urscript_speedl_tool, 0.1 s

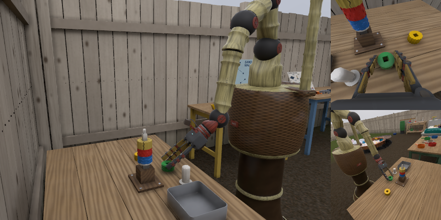R 17 433 917, -75 64 -13, -17 1 99, 53. Camera 474, 0 22 97, 100 0 0

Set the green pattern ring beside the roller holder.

speedl(in_tool([-0.012, 0.005, -0.003, 0.00, 0.00, 0.00]), a=5)
rq_move(111)
